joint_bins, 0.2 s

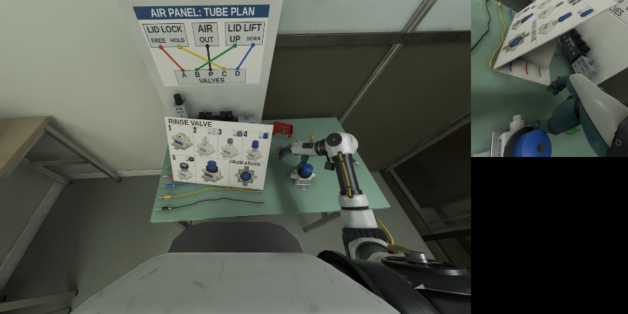R joints 12 29 100 69 -85 -51, 448 -250 926, 2 15 -99, 46 87 14, 69, tips 26 10 125, 24 93 126, 6 93 125, -10 40 66, -21 39 59. Torso joints 442. Base. Camera 62 2 1533, 56 0 -83, 0 -100 0

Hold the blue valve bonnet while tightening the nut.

123 146 123 151 127 112 209 125 128 128 128 128 128 128 128 128 128 128 128 128 128 128 128 128 128 128
